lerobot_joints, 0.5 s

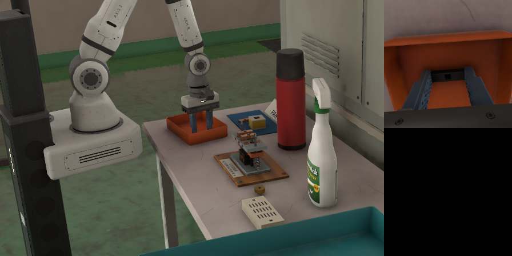R joints 15 26 141 -1 13 -102, 377 -83 817, -1 0 -100, -100 3 1, 42. Torso joints 481. Camera -471 -1783 1553, 40 84 -36, 89 -46 -8
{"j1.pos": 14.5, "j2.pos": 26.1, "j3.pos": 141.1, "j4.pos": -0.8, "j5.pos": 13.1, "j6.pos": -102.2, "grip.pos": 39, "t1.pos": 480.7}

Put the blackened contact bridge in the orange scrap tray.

{"j1.pos": 14.5, "j2.pos": 26.2, "j3.pos": 141.1, "j4.pos": -0.8, "j5.pos": 13.1, "j6.pos": -102.1, "grip.pos": 52, "t1.pos": 480.7}
